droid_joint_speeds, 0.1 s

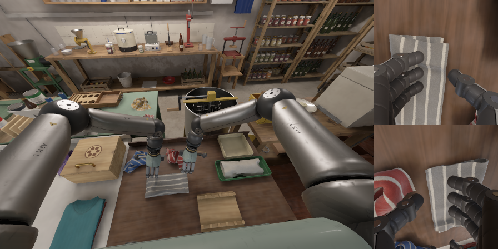R joints 89 17 -125 91 -44 14 -14, 454 -36 78, -22 24 -95, -98 -1 22, 31, tips 0 -26 145, 23 24 147, 0 24 147, -23 24 147. L joints 89 14 -126 88 -69 9 -18, 449 151 81, -22 21 -95, 97 0 -23, 32, tips 0 26 145, 23 -24 147, 0 -24 147, -23 -24 146. Torso joints 853. Base. Camera 136 -9 780, 68 -8 -73, -11 -99 0

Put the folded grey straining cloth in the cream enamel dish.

[0.05, 0.08, 0.03, 0.14, 0.01, -0.08, 0.03, 0.75, 0.000, 0.000, 0.000, 0.000, 0.000, 0.000, 0.000, 0.000, 0.000, 0.000, 0.000, 0.000, 0.07, 0.12, 0.04, 0.22, 0.03, -0.11, 0.08, 0.75, 0.000, 0.000, 0.000, 0.000, 0.000, 0.000, 0.000, 0.000, 0.000, 0.000, 0.000, 0.000, 0.000, 0.000, 0.000, 0.00]
